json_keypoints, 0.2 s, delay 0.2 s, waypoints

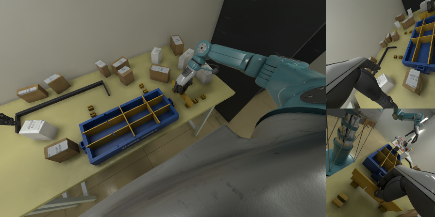R 436 -351 61, 0 0 -100, 0 100 0, 0, tips 15 39 124, 21 54 125, 4 54 125. L 468 310 216, 0 0 -100, -86 50 0, 96, tips 15 12 123, 21 -106 124, 4 -106 125. Base. Head -31 58. Camera 109 -36 604, 45 -27 -85, -52 -86 0
{"right": {"points": [436.6, -350.4, 181.0, 436.2, -360.5, 61.0, 436.2, -340.5, 61.0], "thumb": [15.1, 39.4, 124.3], "index": [21.2, 53.6, 125.1], "middle": [3.7, 53.9, 125.3]}, "left": {"points": [467.9, 310.2, 335.8, 418.2, 339.3, 215.6, 518.3, 280.7, 215.9], "thumb": [15.2, 12.0, 123.1], "index": [21.2, -105.6, 124.2], "middle": [4.1, -106.2, 125.3]}, "base": [0.0, 0.0, 0.000], "head": [-0.544, 1.013]}

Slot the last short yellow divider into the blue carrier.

{"right": {"points": [436.8, -350.8, 199.0, 436.2, -360.5, 79.0, 436.1, -340.5, 79.0], "thumb": [16.1, 50.6, 120.6], "index": [20.2, 47.6, 123.3], "middle": [4.2, 49.2, 122.8]}, "left": {"points": [467.5, 310.4, 335.3, 417.7, 339.8, 215.2, 517.6, 280.9, 215.4]}, "base": [-0.1, 0.0, 0.000]}
